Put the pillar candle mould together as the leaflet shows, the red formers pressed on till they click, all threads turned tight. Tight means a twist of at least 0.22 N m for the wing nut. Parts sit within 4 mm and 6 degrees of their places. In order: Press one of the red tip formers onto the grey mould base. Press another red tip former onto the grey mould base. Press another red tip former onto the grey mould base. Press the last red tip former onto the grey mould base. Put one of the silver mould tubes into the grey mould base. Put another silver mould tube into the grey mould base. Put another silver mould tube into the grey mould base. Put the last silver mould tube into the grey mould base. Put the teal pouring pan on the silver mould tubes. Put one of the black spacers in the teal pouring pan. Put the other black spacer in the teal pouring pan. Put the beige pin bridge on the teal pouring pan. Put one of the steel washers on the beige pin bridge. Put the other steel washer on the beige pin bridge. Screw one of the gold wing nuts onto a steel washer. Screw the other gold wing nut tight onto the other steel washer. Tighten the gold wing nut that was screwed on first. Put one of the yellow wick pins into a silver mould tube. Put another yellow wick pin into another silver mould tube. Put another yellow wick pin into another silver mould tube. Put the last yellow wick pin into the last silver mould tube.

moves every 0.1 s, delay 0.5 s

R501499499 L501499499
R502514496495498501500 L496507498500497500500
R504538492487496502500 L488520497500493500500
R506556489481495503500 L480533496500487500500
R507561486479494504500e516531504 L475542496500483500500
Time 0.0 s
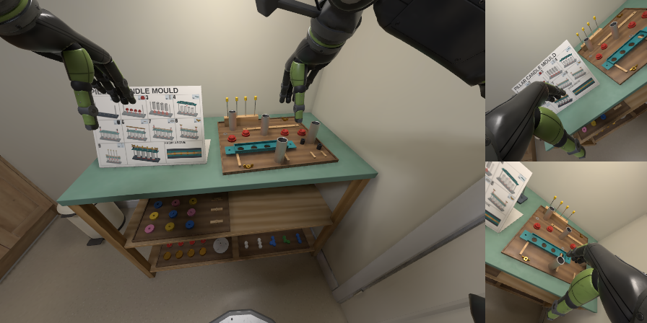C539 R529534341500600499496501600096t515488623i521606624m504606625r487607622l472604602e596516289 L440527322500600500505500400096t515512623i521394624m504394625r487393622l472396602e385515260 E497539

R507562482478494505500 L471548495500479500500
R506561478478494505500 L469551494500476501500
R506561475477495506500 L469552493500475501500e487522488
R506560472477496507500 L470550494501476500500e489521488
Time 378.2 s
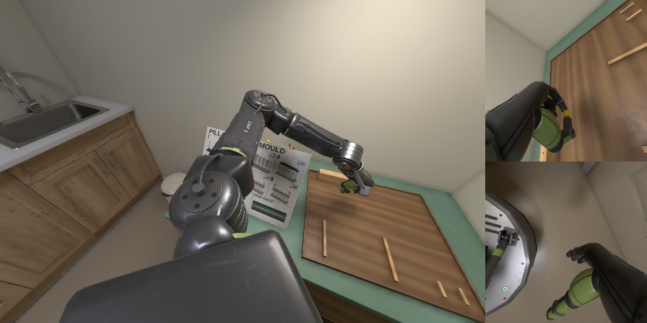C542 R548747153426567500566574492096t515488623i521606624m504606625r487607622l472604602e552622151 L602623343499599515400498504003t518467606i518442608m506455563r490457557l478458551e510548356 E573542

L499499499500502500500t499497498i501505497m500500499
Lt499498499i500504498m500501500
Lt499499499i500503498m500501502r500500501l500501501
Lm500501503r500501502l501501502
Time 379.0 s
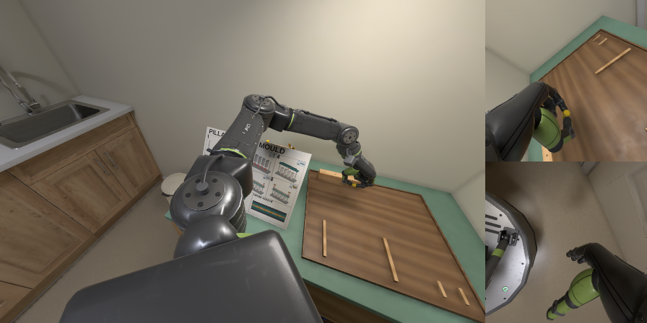C542 R548747153426567500566574492096t515488623i521606624m504606625r487607622l472604602e552622151 L605619347500600500406500535003t518467606i518442608m506455563r490457556l478458551e510551356 E573542

hold
L500498504
L502497509
L504493512
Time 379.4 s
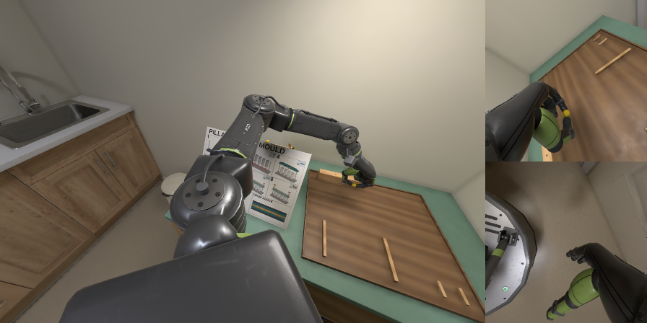C542 R548747153425567500566574492096t515488623i521606624m504606625r487607622l472604602e552622151 L605619347500600500406500535003t517467606i519442608m506456566r490458559l479459553e510551356 E573542

L505489513t500499500m500500501
L505486514
L505485516
L507485519
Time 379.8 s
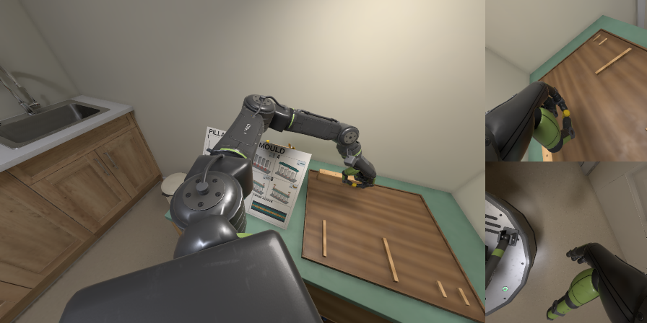C542 R548747153425567500566574492096t515488623i521606624m504606625r487607622l472604602e552622151 L605619347500600500406500535003t517467606i519442608m506456566r490458560l479460554e511551356 E573542

L508486521499500500500
L508488523
L508491523
L508493522
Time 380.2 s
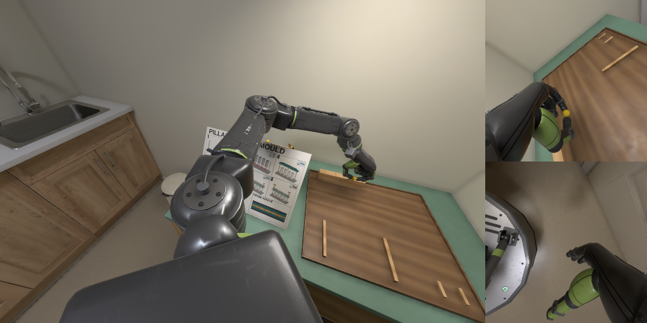C542 R548747153425567500566574492096t515488623i521606624m504606625r487607622l472604602e552622151 L607616353500600500406500534003t517467607i519442608m506456567r490458560l479460554e512551356 E573542

L507494520
L506496517
L504498513
L502499507
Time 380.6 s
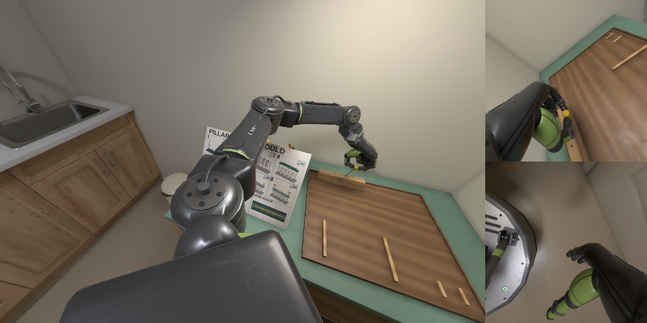C542 R548747153425567500566574492096t515488623i521606624m504606625r487607622l472604602e552622151 L611610363500600499406500534003t517467607i519442607m506456567r490458560l479460554e517552354 E573542

L500498501
L498496496
L497493493
L495489491
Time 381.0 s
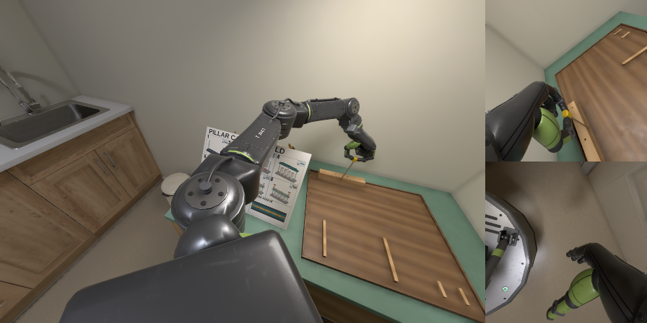C542 R548747153425567500566574492096t515488623i521606624m504606625r487607622l472604602e552622151 L614608372499600499406500534003t517467607i519442607m506456567r490458560l479460554e525553350 E573542

L495486491
L497489493
hold
hold
